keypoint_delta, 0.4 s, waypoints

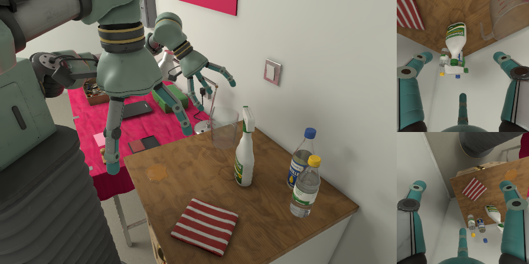R -105 250 361, 0 100 0, 30 0 95, 142, tips 0 -82 147, 71 41 147, -71 41 147. L 43 365 757, 57 81 -16, -17 30 94, 125, tips 0 71 147, 61 -35 147, -61 -35 147. Camera 675, -1 56 83, 100 2 0

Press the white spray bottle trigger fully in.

R500500499500500501500500501 L536511450485519469557445520t500500500i500500500m500500500
